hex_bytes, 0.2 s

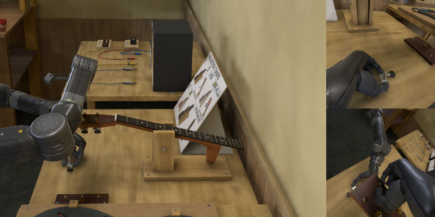R -284 671 1510, 0 100 -1, -42 1 91, 7, tips 17 31 106, 18 63 108, 7 44 74, -10 40 66, -22 39 59. L -303 852 1519, -7 71 -70, -100 -1 9, 14, tips 16 -26 125, 16 -65 126, 7 -45 63, -10 -43 56, -22 -42 51. Base. Camera 865, 1 39 92, 100 -2 0

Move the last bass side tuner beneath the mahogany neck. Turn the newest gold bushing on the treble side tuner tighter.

8018108058057F92F4F2F80181C8007F77E77FC800800800800800800800800800800800800800800800C8080283E7FE8027B77FD80080E81A80281181D800800800800800800
